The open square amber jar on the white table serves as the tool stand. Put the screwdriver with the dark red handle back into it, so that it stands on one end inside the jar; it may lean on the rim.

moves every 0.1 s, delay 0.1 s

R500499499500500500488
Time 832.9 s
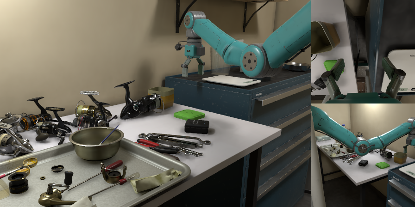C514 R539556568500600500571500570096

R498499492502498501500
R494498481506495503477
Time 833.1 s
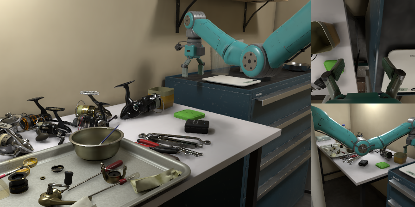C514 R539556567500600500571500570096

R489499467508491504500
R484499457509488504465
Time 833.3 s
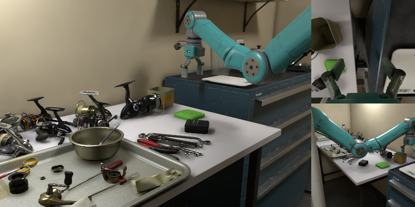C514 R537556562497600506568498574095

R482499452509486504500
R481499449508486504473
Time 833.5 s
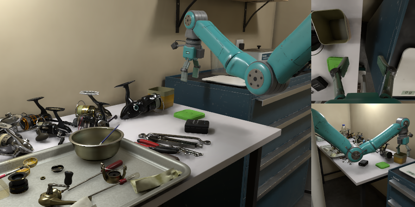C514 R533556552493599512560494580067

R481499448507486503500
R480499449506485502486
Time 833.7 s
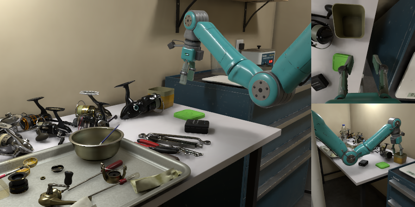C514 R529556541489598518552491585049

R480499449505485502500
R480499449504485502485
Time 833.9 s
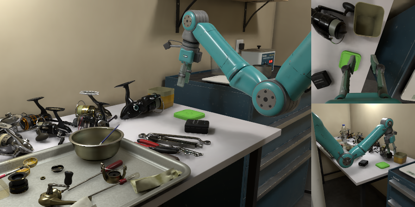C514 R523556528484596521539486591038

R480498448504486501500
R480498448503486501493
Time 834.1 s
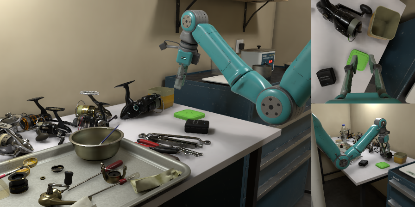C514 R520556519482596523532484593026

R480499449503485501500
R480499449503485501500
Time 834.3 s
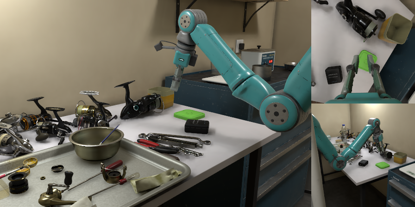C514 R515555508479595523522481596023

R480498449502485500500
R480498449502485500500
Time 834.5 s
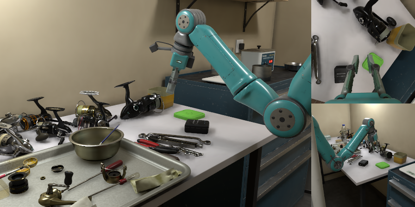C514 R511555497476594523511479597023

R479498449502486500500
R480499449502486500500
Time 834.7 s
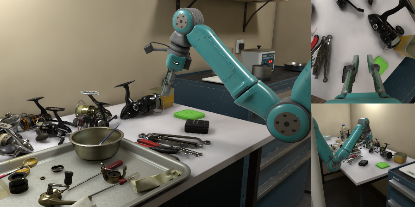C514 R506555486474594522500477597023

R480499449501485500500
R479499449501485500500
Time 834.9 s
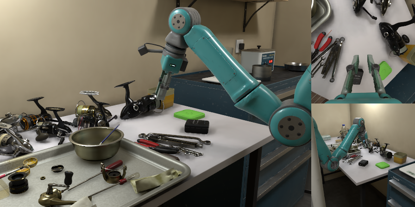C514 R501555475472594521490475596023

R479499449501485499500
R480500449501485499500
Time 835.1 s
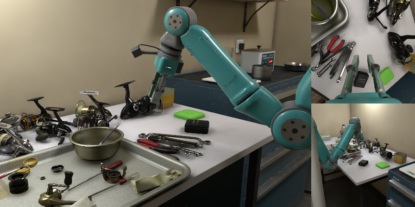C514 R496555464470593519479474594023

R480501450501485498500
R479502450501486498500
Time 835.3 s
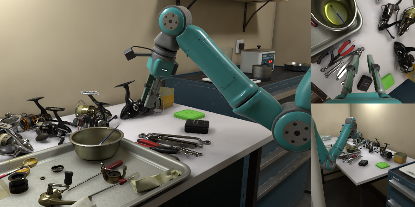C514 R492555452469594517468473591023

R479503450502486498500
R479503450502485497500
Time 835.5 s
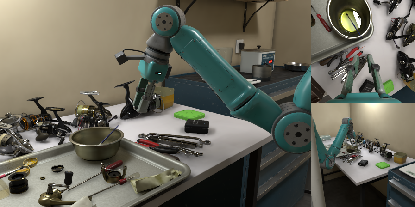C514 R487556442469594515458473587023

R479506450501485495500
R480510451501485494500
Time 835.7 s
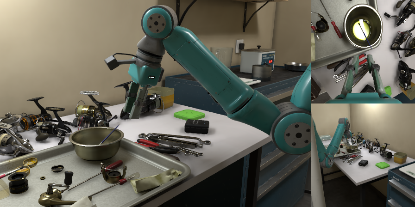C514 R482557431471595513448473581023

R480512452501486494500
R481513454501486493500
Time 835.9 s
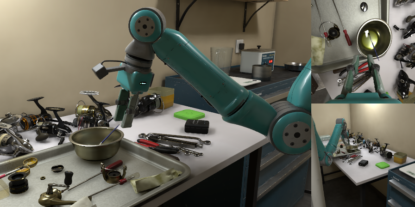C514 R477560420474596511438475574023

R484512461501488493500
R489509471501491495500
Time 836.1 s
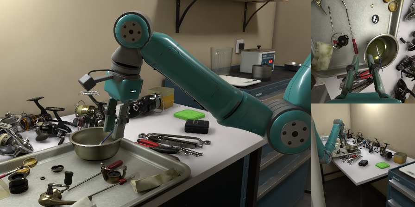C514 R473563410479597510429478567023

R493504483501494497500
R498501494
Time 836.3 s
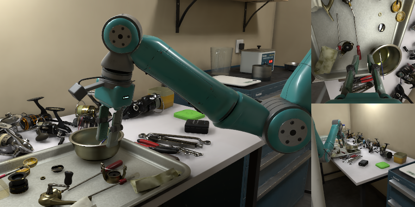C514 R470565405482598510425480562023

hold
hold
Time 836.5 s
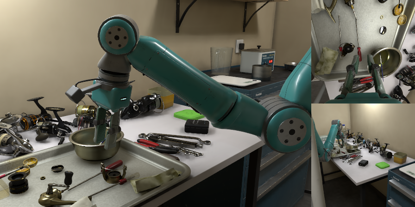C514 R470566404483598510424480561023

R501498500
hold
hold
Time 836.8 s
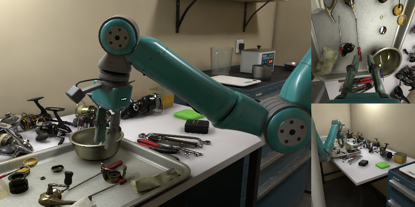C514 R470566404482598510424480561023

R502497500
hold
hold
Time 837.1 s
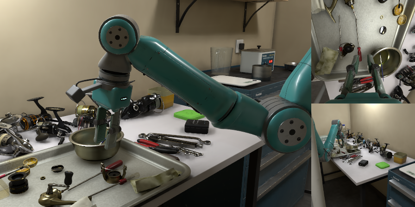C514 R470565404482598510424480561023

hold
R493500490499500499500
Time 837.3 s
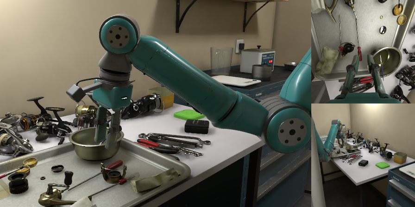C514 R470565404482598510424480562023

R485502479499500497500
R481505472499500494500
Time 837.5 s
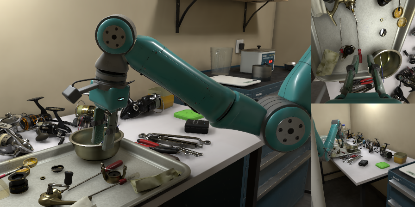C514 R468566401484598509423482562023

R481508471499499492500
R485515478500499491500
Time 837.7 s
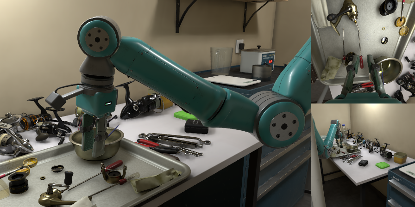C514 R463567395489599508423486562023

R491521487501500490500
R497523495501500491500
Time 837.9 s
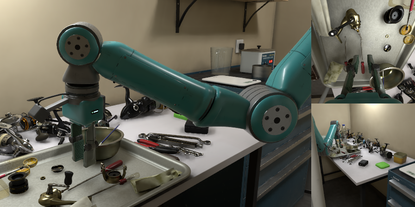C514 R460572391497600509421492561023

R501521499500500493500
R502517501500500495500
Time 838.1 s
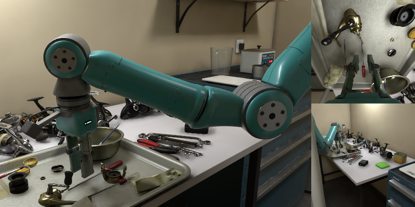C514 R460577390504599509421497561023

R502512501
R501505501
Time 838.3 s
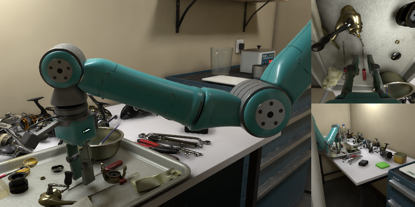C514 R460581390507599509421500561023

R501501500500500500500
hold
